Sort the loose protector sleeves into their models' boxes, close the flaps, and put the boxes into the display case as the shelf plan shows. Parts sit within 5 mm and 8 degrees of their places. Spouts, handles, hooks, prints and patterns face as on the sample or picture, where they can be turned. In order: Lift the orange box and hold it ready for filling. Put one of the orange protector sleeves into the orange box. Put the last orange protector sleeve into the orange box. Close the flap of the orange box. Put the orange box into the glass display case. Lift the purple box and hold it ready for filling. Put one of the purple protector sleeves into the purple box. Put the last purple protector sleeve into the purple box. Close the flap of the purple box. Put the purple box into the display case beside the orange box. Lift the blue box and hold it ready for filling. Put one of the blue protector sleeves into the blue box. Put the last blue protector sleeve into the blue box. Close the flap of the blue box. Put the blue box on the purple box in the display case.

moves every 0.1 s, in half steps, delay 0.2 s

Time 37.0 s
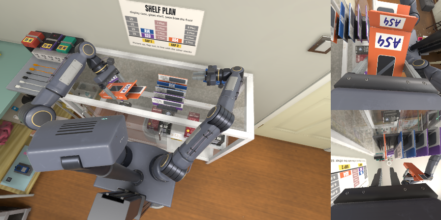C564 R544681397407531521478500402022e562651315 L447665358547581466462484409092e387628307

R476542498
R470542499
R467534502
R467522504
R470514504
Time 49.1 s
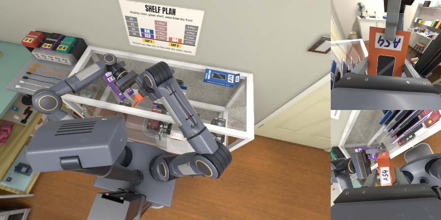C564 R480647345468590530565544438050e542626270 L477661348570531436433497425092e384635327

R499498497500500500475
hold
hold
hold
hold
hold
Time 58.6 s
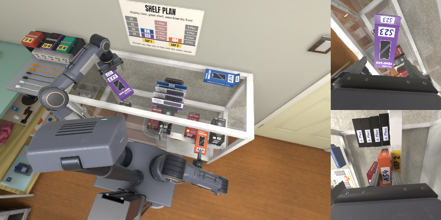C564 R576827320522500597500600500030e583752254 L429683397501600500576500565110e389634330

R504504525
R503504515
R501502505
R500500500501500498514
hold
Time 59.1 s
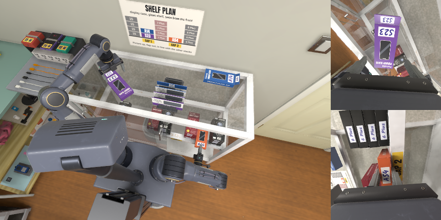C564 R578829330523500597500600500030e583754260 L429683397501600500576500565110e389634330

R498498499
hold
hold
hold
R499498497
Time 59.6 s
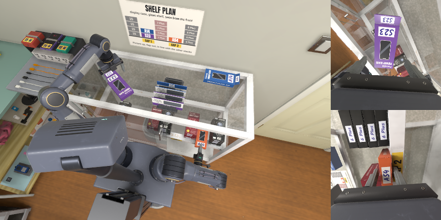C564 R578829331523500597501600500044e583754260 L429683397501600500576500565110e389634330

R497498489
R494498478
R492498465
R490498457
R492498463
R493500475
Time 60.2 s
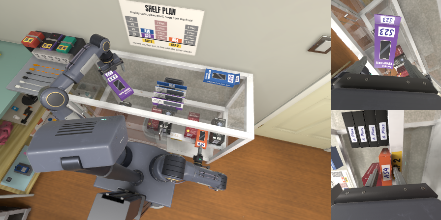C564 R577829326523500597501600500044e583754256 L429683397501600500576500565110e389634330

R496498486
hold
hold
hold
R500490500 L497512498
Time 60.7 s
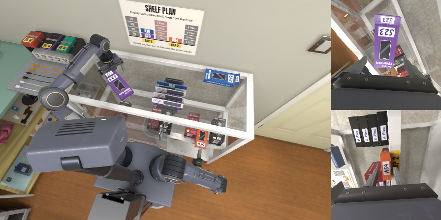C564 R576829321523500597501600500044e582754254 L429683397501600500576500565110e389634330

R500480500 L496530500
R500472504 L493552500
R502470513501500503500 L491570499
R505476524 L491576499
R507486532e510492522 L494572499502500501500
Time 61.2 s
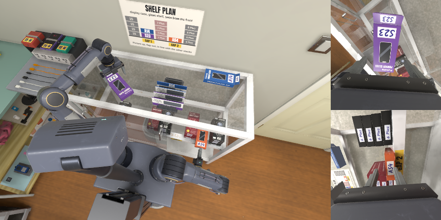C564 R576824322523500597500600500044e584751254 L428691398500600500576500565110e388635330

R507494539e507498527 L497564498
R506498541e504500525 L498552499
R507498536e501502522 L498538499
R506498534 L499524497500500500475
R506498526 L498512496
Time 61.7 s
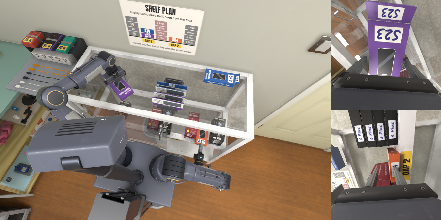C564 R578822331522500597500600500044e587748259 L427708398500600500576500565110e387636332

R503498518
R502498508
hold
R496496486
R493492468
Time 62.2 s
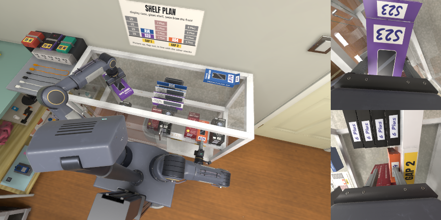C564 R579822337523500597499600500044e587748263 L427711398500600500576500565092e387636332

R487484442 L499498497500500500492
R483472425499498502500 L499496497
R486452427497494510500 L498484499
R492432442495488516479 L498466499
R495414460492482521500 L498442496
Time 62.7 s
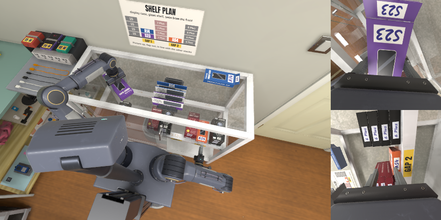C564 R577818324522501598498600499044e588745256 L427710398500600500576500565092e387636332

R498400471489480526500 L497422489501504498500
R498394480486480529500e533356526 L495422476504512498500
R496394484486478529500 L490436462505520499500
R494390487484478528500 L487454451506528497500
R489392487482478527500 L486470444507534495500
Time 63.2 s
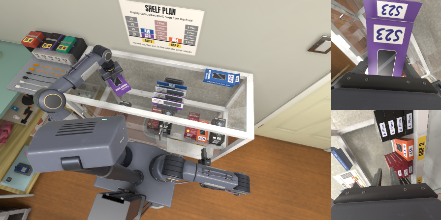C564 R576793315504515599477596487023e597715255 L427694395501600502580498560092e387634327

R485390489482478527500 L485478445508538493500
R483392490483478525500 L487482451508538493500
R479392492482478524500 L488484456508536493500
R476390493480478523500 L489486459508536493500
R471394495479478520500 L488488465507536495500
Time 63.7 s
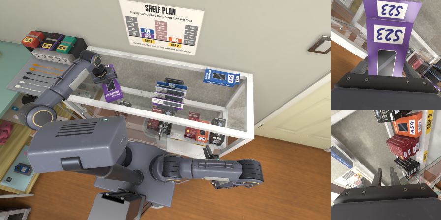C564 R573765312479529593459584465023e593674265 L424687381508599509595490531092e387628307

R465392496479476520500 L488488468507538495500
R462394499479476520500 L490492473508538493500
R461396500479476520500 L491494479507538492500
R455398506482476520500 L491494483506538494500
R453400514482476520500 L492496486506536494500
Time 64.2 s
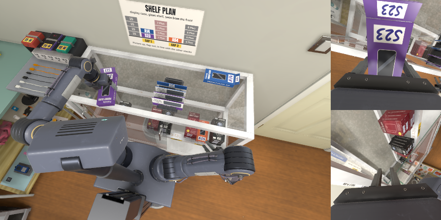C564 R564736311454541579454566440023e569641271 L421684373517598512599483497092e391626291

R450404522480474519500 L494496490507536492500
R449406533479474520500 L492496493508538493500
R451414545480476523500 L492498498507538495500
R454420559480478523500 L495500501506538494500
R458428568478478522500 L497500505504536493500
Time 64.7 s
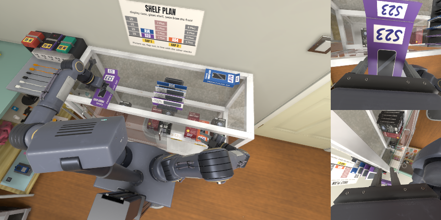C564 R551710317431544558461545419023e544627266 L419683371527596511590479462092e392625287

R462432577478480522500 L495500509507536492500
R467436585475482523500 L493502512507538492500
R472442585475484523500 L495502513506538494500
R475450583476486521500 L494502518506538494500
R480456579477488519500 L495500520506538494500
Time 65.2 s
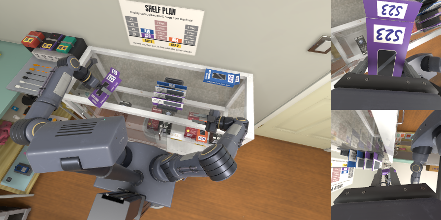C564 R541692337414538533472518406023e546627268 L418683373536593505570477433092e391626291

R486468556483492513500 L495500525504538493500
R492480534491496508500 L494500527506538494500
R495490516495500504500 L493500528506536494500
R499496502499500502500 L495500529506536494500
R499498497 L496500535504538493500
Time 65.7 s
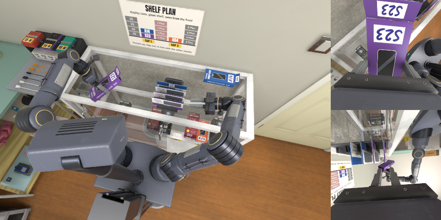C564 R537684353407531520479500402023e555632280 L417684380541591495541477412092e388627303

L496500539503538495500e481522570
L494498543505536496500e481528572
L493498544506536494500e488532572
L496496539503532495500e496532567
L497496533502528497500
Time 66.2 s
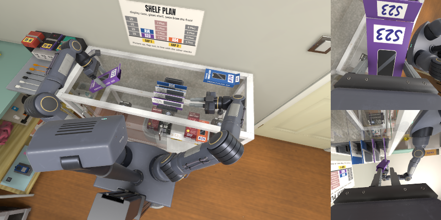C564 R537683353407531520479500402023e556632280 L416684391542589484507479402092e384632320

L497498521501518498500
L499498509501508498500
L500498500
hold
hold
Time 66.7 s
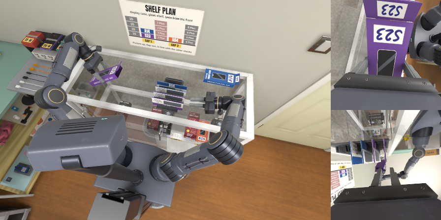C564 R537683353407531520479500402023e556632280 L415683397541588478489481403092e383638332

L498498499
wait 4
R500500496
L502498497
hold
hold
hold
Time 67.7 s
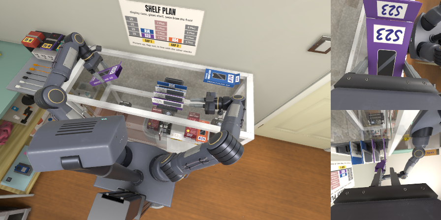C564 R537683353407531520479500402023e556632280 L415683397541588478489481402092e383638332

R494506499
R487516499500502500500
R476528502
R467534504
R463532504500502500500
R463524504
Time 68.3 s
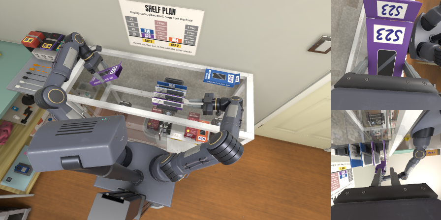C564 R534687353407531521478500402023e556632280 L415683397541588478489481402092e383638332

R466516503
R475512504
R483506502
R491502499
hold
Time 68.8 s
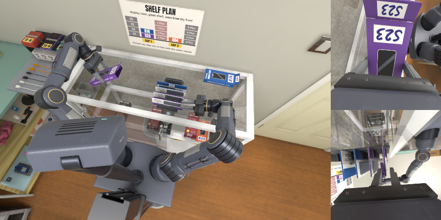C564 R526693355407531521477500403023e556633282 L415683397541588478489481402092e383638332

hold
R499498497501500498478
hold
hold
R501500498
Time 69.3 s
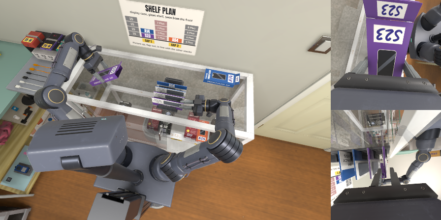C564 R524694356407531521477500403023e555632282 L415683397541588478489481402092e383638332

hold
hold
hold
hold
hold
hold
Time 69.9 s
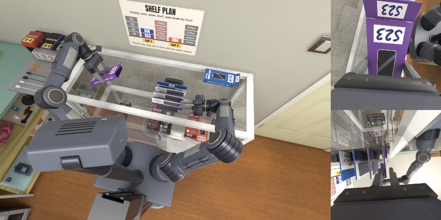C564 R525694356408531521477500403012e555632282 L415683397541588478489481402092e383638332

R499496497
R499482497
R499462497
R499434497
R498414499502500501500
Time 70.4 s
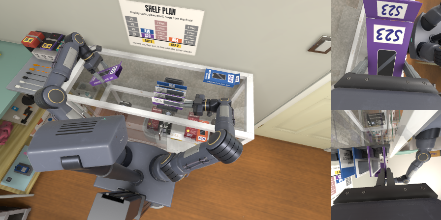C564 R525691356408531521477500403005e555632281 L415683397541588478489481402092e383638332

R494410503507498500500
R485420510514494496500
R477442519522490494500
R470462524528488491500
R468472528532488488500
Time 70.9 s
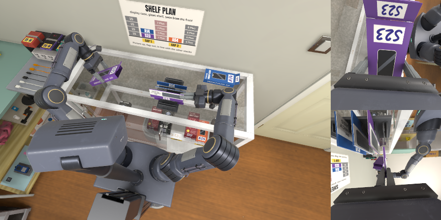C564 R522671357408532521480507402005e550629275 L415683397541588478489481402092e383638332

R465476528534488490500
R465476528534486490500
R464476530535486488500
R467478529535488488500
R467478529535488488500
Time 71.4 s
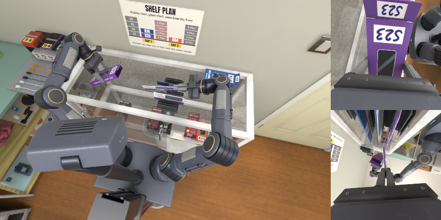C564 R514664365409536519495537407005e550629278 L415683397541588478489481402092e383638332

R465476528535486488500
R465476528535486488500
R467476529534488490500
R467476529534488490500
R464476530535486488500
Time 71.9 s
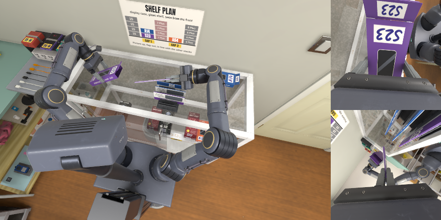C564 R504658374411540520512564424005e551630283 L415683397541588478489481402092e383638332

R467476529535486488500
R467476529535486488500
R467476529534488490500
R465476528534488490500
R465476528535488488500
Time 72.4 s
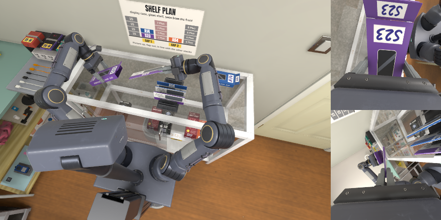C564 R495652383413543522528582450005e550632291 L415683397541588478489481402092e383638332

R470480524529488489500
R477484519523490492500
R487488511515494495500
R495494504
R498496499503500499500
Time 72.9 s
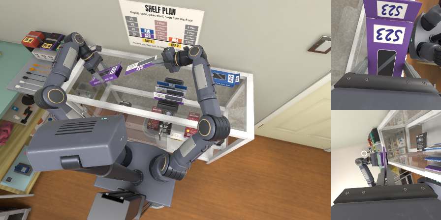C564 R487647390414546525540588477005e548633299 L415683397541588478489481402092e383638332

hold
hold
hold
R494504499499498502500
R483510502499496502500
R470516508496494502500
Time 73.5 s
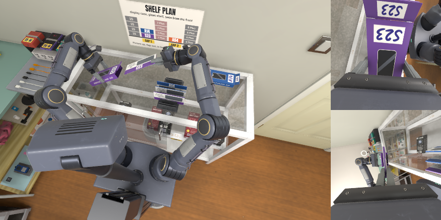C564 R487647391415546525541589478005e548633299 L415683397541588478489481402092e383638332

R462520510496492502500
R465520512496494502500e499516538
R470518513499496502500
R479514513500498500500
R482510511
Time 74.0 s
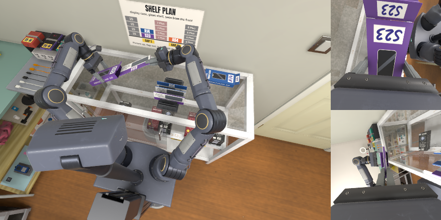C564 R478652394412545519540589477005e547636307 L415683397541588478489481402092e383638332

R487508511
R486508508500502500500
R484508500503504499500
R480508491504508498500
R470508480506512497500
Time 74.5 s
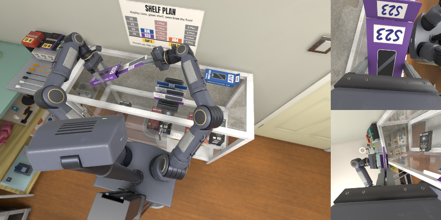C564 R474655397412545518541589477005e546638311 L415683397541588478490480402092e383638332

R460512473506514497500
R445518471506514497500
R433526475506512497500
R422536483504508498500
R420540491
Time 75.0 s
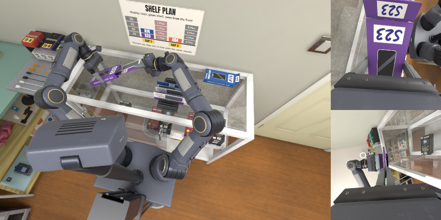C564 R463659392416546530541589477005e544633303 L415683397542588478489481402092e383638332

R422540494500502500500
R431536495
R449524496
R470514496500500500510
R486506496500498500508
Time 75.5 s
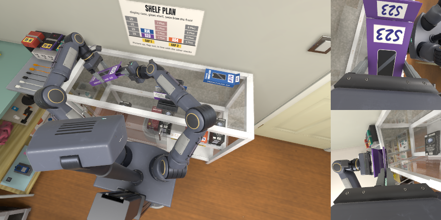C564 R443669390418546533541588477005e538633307 L415683397541588478489481402092e383638332

hold
hold
R506496497
R515492497
R527486497
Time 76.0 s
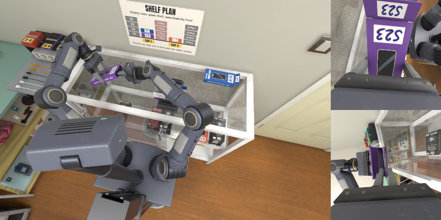C564 R440670391418547533541588477013e535633310 L415683397542588478489481402092e383638332

R548480493496502502500
R568478491490504506510
R579490483482506508500
R583502476475510511500
R582510474470512513500
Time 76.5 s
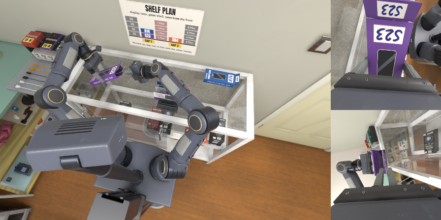C564 R451667390417546532538588472013e540632305 L415683397542588478489481402092e383638332

R583514472467512513500
R583516472466512515500
R583516472466512515500
R582516471466510515500
R582516471466510515500
